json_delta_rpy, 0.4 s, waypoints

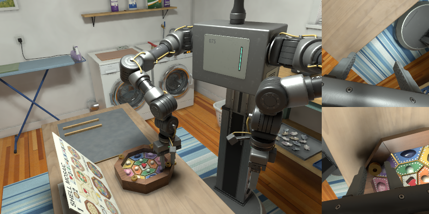R 460 -41 74, 1 0 -100, 95 -30 1, 38. L 430 318 213, 1 -3 -100, -93 -36 0, 80. Base. Camera 1020 530 763, -61 -65 -46, -71 70 -5

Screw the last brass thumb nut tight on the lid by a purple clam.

{"right": {"position": {"x": -0.1, "y": 0.5, "z": 0.8}, "rotation": {"roll": -0.1, "pitch": 0.3, "yaw": 52.5}}, "left": {"position": {"x": 0.0, "y": -0.2, "z": 0.2}}}
